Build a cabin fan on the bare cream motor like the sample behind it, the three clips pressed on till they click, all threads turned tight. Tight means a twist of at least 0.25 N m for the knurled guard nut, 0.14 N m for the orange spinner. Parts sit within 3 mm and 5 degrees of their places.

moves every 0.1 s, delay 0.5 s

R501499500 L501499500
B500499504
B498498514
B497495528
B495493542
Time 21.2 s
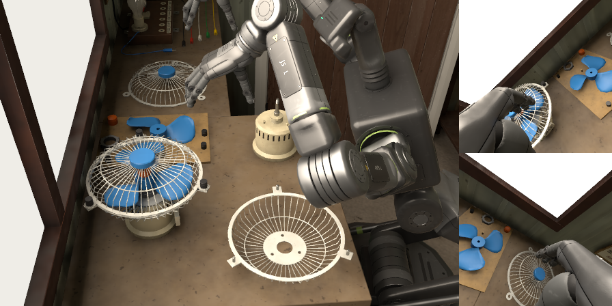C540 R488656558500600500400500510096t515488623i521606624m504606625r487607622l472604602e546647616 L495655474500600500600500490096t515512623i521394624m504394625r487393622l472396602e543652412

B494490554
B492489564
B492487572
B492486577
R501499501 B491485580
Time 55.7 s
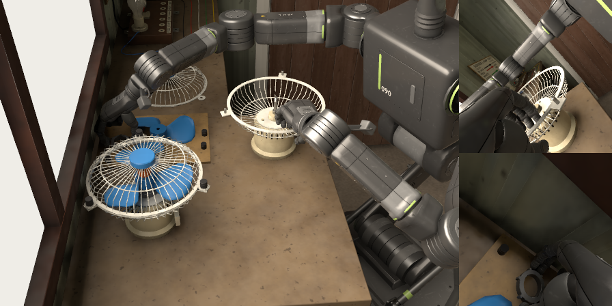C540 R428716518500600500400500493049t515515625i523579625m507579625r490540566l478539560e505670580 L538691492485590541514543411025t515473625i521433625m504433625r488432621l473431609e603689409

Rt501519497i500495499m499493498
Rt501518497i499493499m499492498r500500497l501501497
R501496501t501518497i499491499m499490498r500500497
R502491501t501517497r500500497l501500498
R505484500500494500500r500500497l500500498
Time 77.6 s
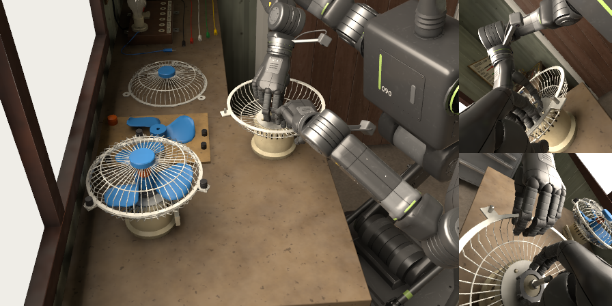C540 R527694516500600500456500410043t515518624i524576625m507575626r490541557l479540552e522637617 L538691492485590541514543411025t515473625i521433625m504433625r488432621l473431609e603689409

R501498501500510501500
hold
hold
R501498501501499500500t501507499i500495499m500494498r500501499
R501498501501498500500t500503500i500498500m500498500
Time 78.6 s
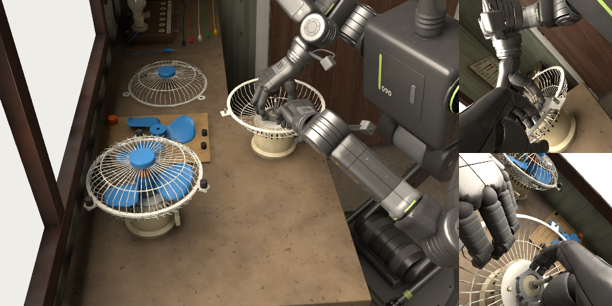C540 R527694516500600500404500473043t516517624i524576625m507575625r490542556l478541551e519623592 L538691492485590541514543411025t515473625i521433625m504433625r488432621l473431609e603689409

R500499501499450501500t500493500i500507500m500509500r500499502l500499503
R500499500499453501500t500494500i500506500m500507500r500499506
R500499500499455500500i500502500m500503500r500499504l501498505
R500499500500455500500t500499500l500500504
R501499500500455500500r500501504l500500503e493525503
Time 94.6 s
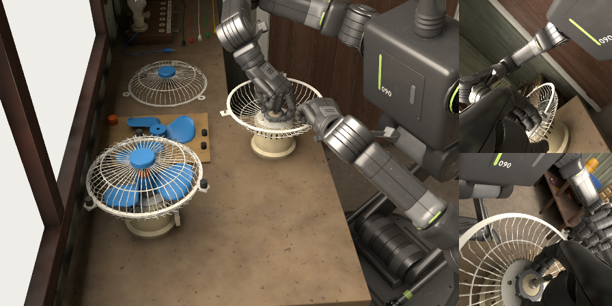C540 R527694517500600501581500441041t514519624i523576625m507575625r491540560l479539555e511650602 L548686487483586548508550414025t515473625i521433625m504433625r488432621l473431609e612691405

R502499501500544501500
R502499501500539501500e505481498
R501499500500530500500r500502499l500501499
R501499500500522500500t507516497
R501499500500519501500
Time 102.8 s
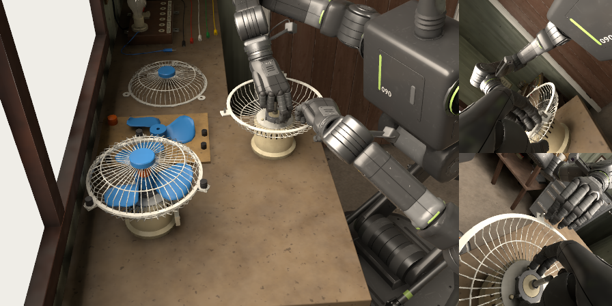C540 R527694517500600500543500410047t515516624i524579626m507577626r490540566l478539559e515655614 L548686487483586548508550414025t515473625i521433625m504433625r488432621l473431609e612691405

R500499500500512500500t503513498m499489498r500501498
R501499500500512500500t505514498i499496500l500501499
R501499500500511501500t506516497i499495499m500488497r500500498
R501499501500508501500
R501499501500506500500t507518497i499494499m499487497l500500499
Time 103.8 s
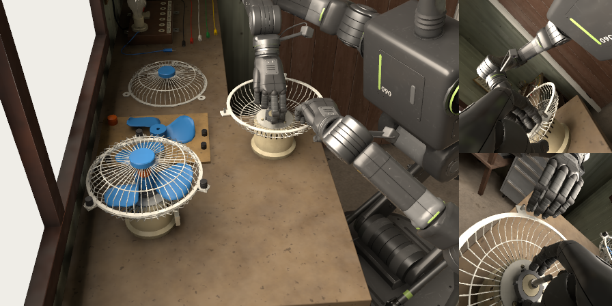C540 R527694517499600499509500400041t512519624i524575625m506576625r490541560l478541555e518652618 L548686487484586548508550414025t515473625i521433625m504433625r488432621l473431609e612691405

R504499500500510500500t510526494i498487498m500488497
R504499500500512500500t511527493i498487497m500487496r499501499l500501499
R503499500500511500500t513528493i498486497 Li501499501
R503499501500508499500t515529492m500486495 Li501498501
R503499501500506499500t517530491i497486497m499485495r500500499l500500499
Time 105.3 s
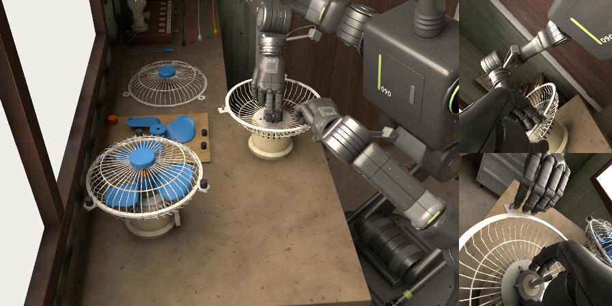C540 R526694516498600499488499401038t508521624i524574625m506574625r490543557l478541552e519651619 L547686487483586548508550414025t515473625i521434626m504433625r488432621l473431609e612691405

hold
Rt518525493i497488497m499488497
Rt520528492i498487497m499487496 Li501495501
Rt521533489i498484496m499485495
Rt521535488i498483496m500484495
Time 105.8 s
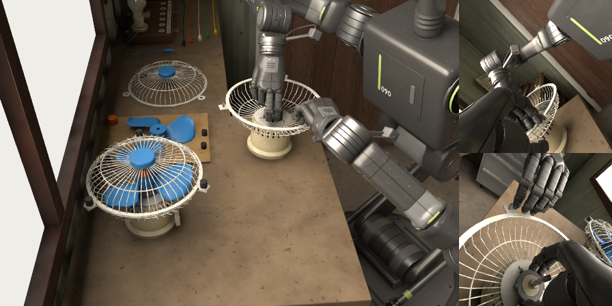C540 R526693516498600499489499401038t509520624i524574625m506573625r490543556l478542551e519651619 L548686487483586548508550414025t515473625i521434625m504433625r488432621l473431609e612691405

hold
Rt521536487
hold
Rt521534488i497483496m499485496
Rt520533489i497484496m499486496 Li500494501
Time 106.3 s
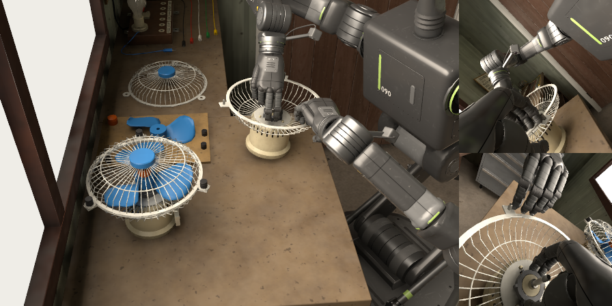C540 R526693516498600499489498401038t509520624i523573625m505573624r490543556l478542551e519651619 L548686487483586548508550414025t515473625i521434625m504433625r488432621l473431609e612691405

Rt519531490
Rt519530491i498485497m500488497
Rt519529491i498486497
hold
Rt507527493i499487497m501488497
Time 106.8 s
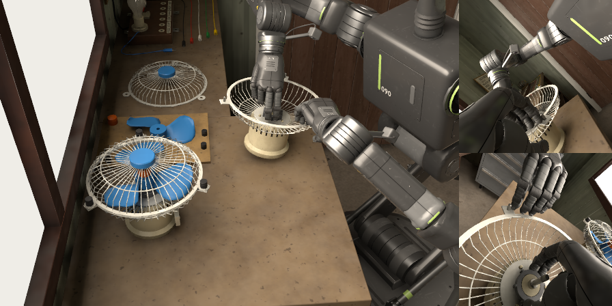C540 R526693516498600498489498401038t510520624i523573625m505573624r490543556l478542551e519651619 L548686487483586548508550414025t515473625i521434625m504433625r488432621l473431609e612691405

Rt507528492
Li501494502
Lm501501501
Rt512531491i499484496m500483495
Rt513532490i498483496 Li500500499
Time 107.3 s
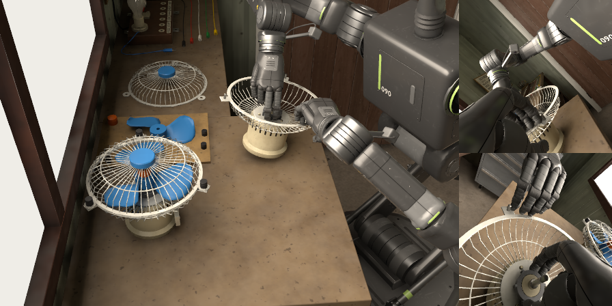C540 R525692516497600498488498401038t510520624i523573625m505572624r490543556l478542551e519651619 L548686487483586548508550414025t515473625i521434625m504433625r488432621l473431609e612691405

Rt511532490 Li500501499
Li500502499
Li500503500
hold
Li500503500
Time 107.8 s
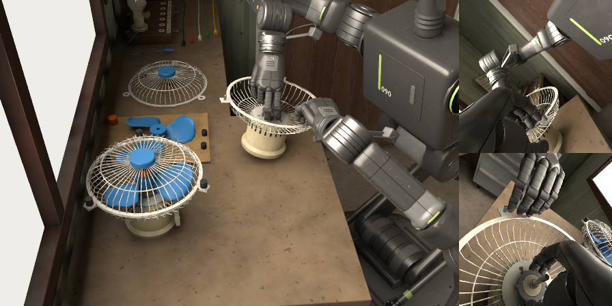C540 R525692516498600498487497401037t506521623i524574625m505574624r490543556l478542551e519651619 L548686487484586548508550414028t515473625i522428627m504433626r488432621l473431609e612691405

Li500502499
hold
hold
hold
hold
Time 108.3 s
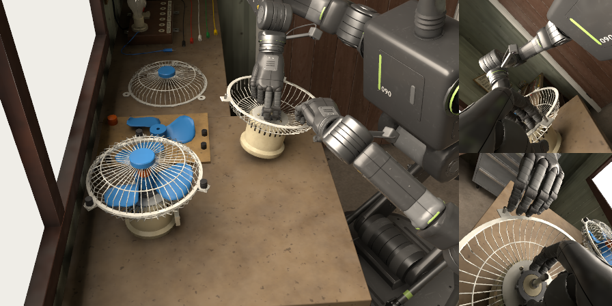C540 R525692516497600497487497401037t505522623i523574625m505574624r490543556l478542551e519650619 L548686487484586548508550414026t515473625i521432626m505434626r488432621l473431609e612691405

hold
hold
hold
hold
hold
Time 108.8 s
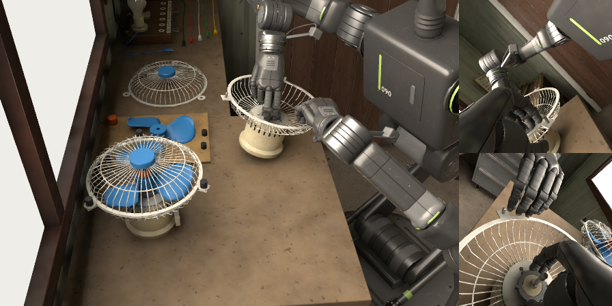C540 R525692516497600497487497401037t505522623i523574625m505574624r490543556l478542551e519650619 L548686487484586548508550414025t515473625i521433625m505434626r488432621l473431609e612691405

hold
hold
hold
hold
hold
hold
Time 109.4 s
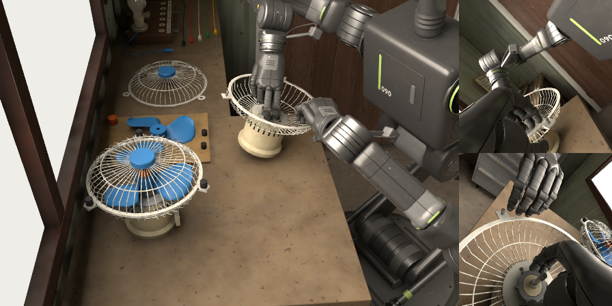C540 R525692516497600497487497401037t505522623i523574625m505574623r490543556l478542551e519650619 L548686487484586548508550414025t515473625i521433625m505434626r488432621l473431609e612691405

L501499500
hold
hold
hold
hold
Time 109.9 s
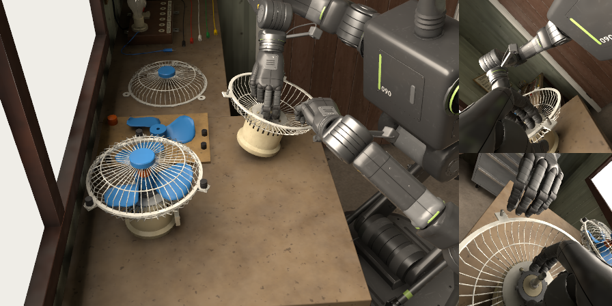C540 R525692516497600497487497401037t505521623i523573625m505574623r490543556l478542551e519650619 L548686487484586548508550414025t515473625i521433625m505434626r488432621l473431609e612691405

hold
hold
hold
hold
hold
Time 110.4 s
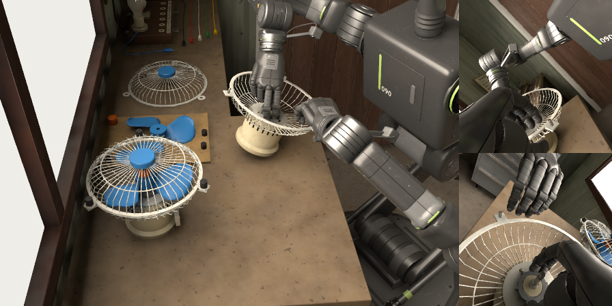C540 R525691516496600497487497401037t505521623i523573625m505574623r490543556l478542551e519650619 L548686487484586548508550414025t515473625i521433625m505434626r488432621l473431609e612691405

hold
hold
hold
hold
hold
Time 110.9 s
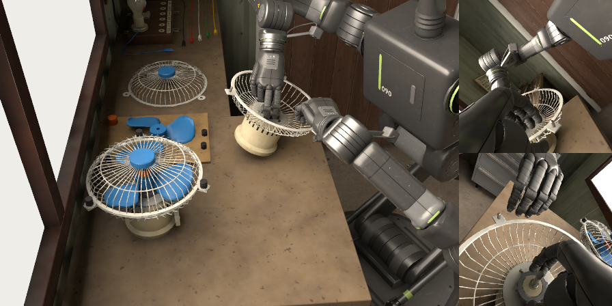C540 R525691516496600497487497401037t505521623i523573625m505574623r490543556l478542551e519650619 L548686487484586548508550414025t515473625i521433625m505434626r488432621l473431609e612691405

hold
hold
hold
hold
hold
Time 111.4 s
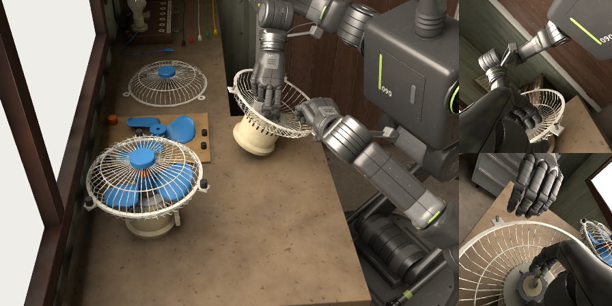C540 R526691516496600497487497401037t505521623i523573625m505574623r490543556l478542551e519650619 L548686487483586548508550414025t515473625i521433625m505434626r488432621l473431609e612691405

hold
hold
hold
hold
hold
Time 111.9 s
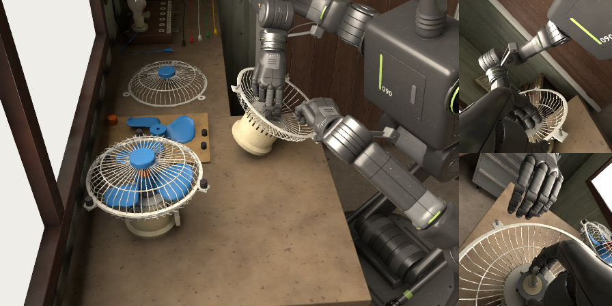C540 R526691515497600497487497401035t505523622i524570624m505575624r490543556l478542551e519650618 L548686487483586548508550414025t515473625i521433625m505434626r488432621l473431609e612691405

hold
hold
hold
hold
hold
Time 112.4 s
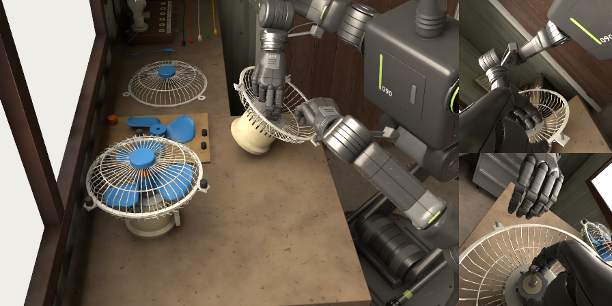C540 R526691516497600497487497401035t506523622i524571625m505576623r490543556l478542551e519650619 L548686487483586548508550414025t515473625i521433625m505434626r488432621l473431609e612691405

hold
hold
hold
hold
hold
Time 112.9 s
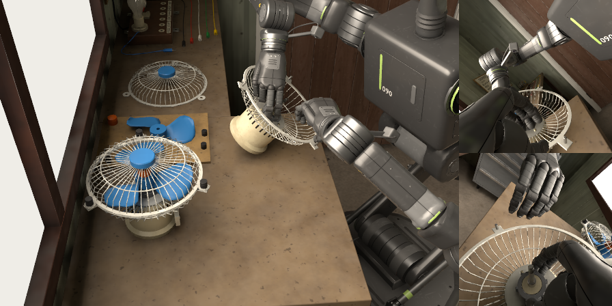C540 R526691516497600497487497401035t507523623i523570625m505576623r490543556l478542551e519650618 L548686487483586548508550414025t515473625i521433625m505434626r488432621l473431609e612691405

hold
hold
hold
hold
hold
